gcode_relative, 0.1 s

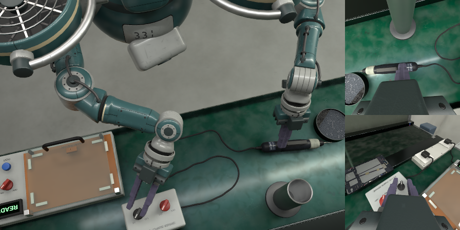R 515 -124 120, 58 -50 -65, -66 -75 0, 26. L 431 306 56, 37 -6 -93, -16 -99 0, 0. Camera 636 -65 937, -38 9 -92, 24 97 0

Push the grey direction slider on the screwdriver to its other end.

T2 G91 G1 X0.1 Y-0.5 Z-2.6 A0.0 B0.0 C0.0 S0.6
